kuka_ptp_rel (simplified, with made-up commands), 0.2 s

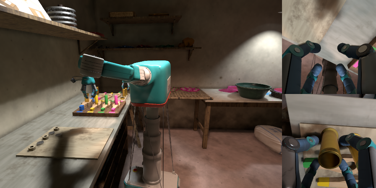R joints 35 80 -36 85 -96 86 131, 433 -547 84, 0 0 -100, 50 87 0, 50, tips 0 -32 123, 32 0 123, 0 32 123, -32 0 123. L joints 79 90 -64 128 -73 89 55, 342 330 235, 0 -1 -100, 100 -4 0, 42, tips 0 28 123, 27 0 123, 0 -27 123, -27 0 123. Torso joints 474. Base. Camera -245 1202 499, 26 -93 -25, -96 -27 -1

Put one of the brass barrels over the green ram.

R: PTP_REL {A1 -0.02, A2 0.03, A3 0.01, A4 0.05, A5 0.01, A6 -0.01, A7 0.03}
R: GRIP(33.4)
R: SET_thumb({thumb_x 0.0, thumb_y 9.3, thumb_z -0.1})
R: SET_index({index_x -10.0, index_y 0.0, index_z -0.3})
R: SET_middle({middle_x 0.0, middle_y -10.0, middle_z -0.3})
R: SET_ring({ring_x 5.4, ring_y 0.0, ring_z 0.1})
L: GRIP(42.0)
